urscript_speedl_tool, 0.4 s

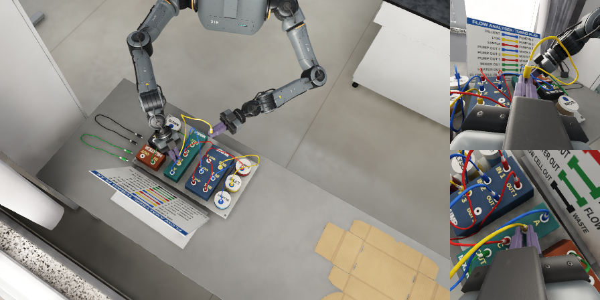R -147 1410 612, 35 81 -47, -80 0 -60, 12. L 1 1325 694, -80 0 -59, -59 0 80, 4. Base. Camera 2249, 4 91 42, 100 -4 0

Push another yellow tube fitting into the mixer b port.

speedl(in_tool([-0.024, 0.000, 0.020, 0.00, 0.00, 0.00]), a=5) # right
rq_move(255) # right
speedl(in_tool([0.001, 0.000, 0.000, 0.00, 0.00, 0.00]), a=5) # left
rq_move(255) # left
set_base([0.000, 0.000, 0.000])
